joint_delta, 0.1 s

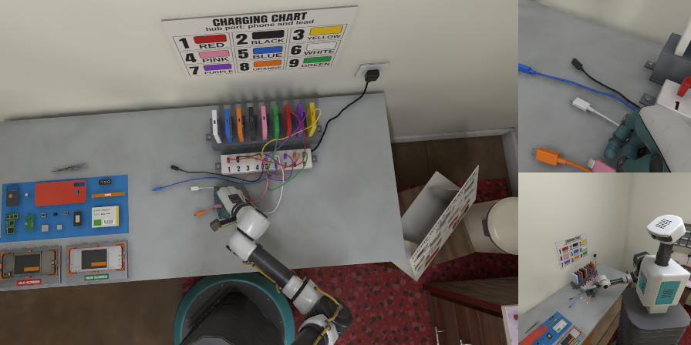R joints -19 32 105 28 -43 48, 385 -351 822, 16 43 -89, 87 -48 -8, 7, tips 17 31 106, 18 63 107, 6 43 74, -10 40 66, -21 39 60. Torso joints 430. Base. Camera 206 -383 2091, 13 -11 -99, -69 -72 -1

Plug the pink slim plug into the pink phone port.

R513505487511500492500t500500500i500500500m500500500r500500500l500500500 B500500500
